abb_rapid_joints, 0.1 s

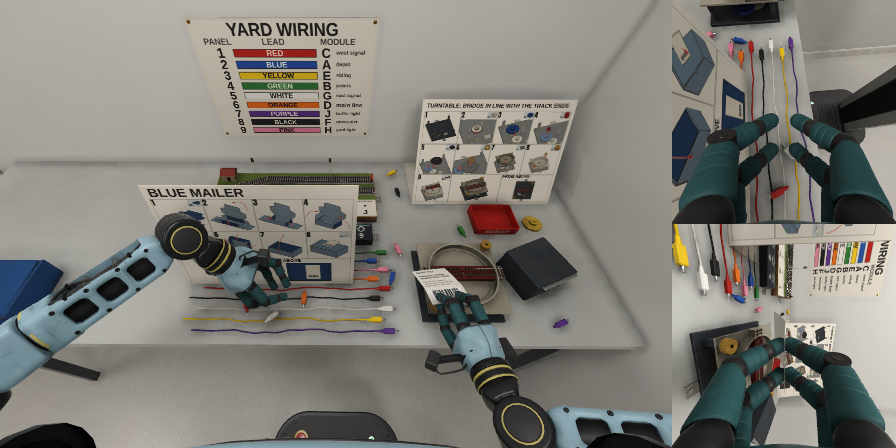R joints 21 75 -96 137 119 69 -67, 346 -213 968, 93 12 -34, 33 5 94, 0, tips 19 -4 130, 19 6 131, -19 6 130, -19 -5 130. L joints 17 51 -39 113 79 -71 31, 377 127 934, -5 -57 -82, -100 9 0, 11, tips 18 14 131, 19 -13 131, -19 -14 131, -19 14 131. Torso joints 812. Base. Head 1 53. Camera 126 0 1504, 60 1 -80, 2 -100 0
T_ROB_R: MoveAbsJ [20.9,75.1,-96.2,136.9,118.7,69.2,-67.1], vmax, fine, tool0;
T_ROB_R: g_MoveTo 0.0;
T_ROB_R: Set_thumb [18.6,-4.2,130.3];
T_ROB_R: Set_index [18.6,6.5,130.7];
T_ROB_R: Set_middle [-18.6,6.0,130.3];
T_ROB_R: Set_ring [-18.6,-4.9,129.7];
T_ROB_L: MoveAbsJ [17.2,51.3,-39.0,112.8,79.1,-70.7,31.4], vmax, fine, tool0;
T_ROB_L: g_MoveTo 11.3;
T_ROB_L: Set_thumb [18.3,14.1,131.1];
T_ROB_L: Set_index [18.6,-13.4,130.6];
T_ROB_L: Set_middle [-18.6,-13.8,130.6];
T_ROB_L: Set_ring [-18.6,13.6,131.1];
Set_torso [812.2];
Set_base [0.0,0.0,0.0];
Set_head [0.9,53.3];

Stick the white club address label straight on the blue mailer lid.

T_ROB_R: MoveAbsJ [19.1,57.0,-95.2,133.9,123.7,80.1,-79.2], vmax, fine, tool0;
T_ROB_R: g_MoveTo 0.2;
T_ROB_R: Set_thumb [18.5,10.0,122.3];
T_ROB_R: Set_index [18.6,-16.4,117.7];
T_ROB_R: Set_middle [-18.6,-15.4,117.7];
T_ROB_R: Set_ring [-18.6,14.1,118.2];
T_ROB_L: MoveAbsJ [17.1,51.3,-39.0,112.8,79.1,-70.6,31.3], vmax, fine, tool0;
T_ROB_L: g_MoveTo 11.6;
T_ROB_L: Set_index [18.6,-13.7,130.8];
T_ROB_L: Set_middle [-18.6,-14.2,130.7];
T_ROB_L: Set_ring [-18.6,13.8,130.9];
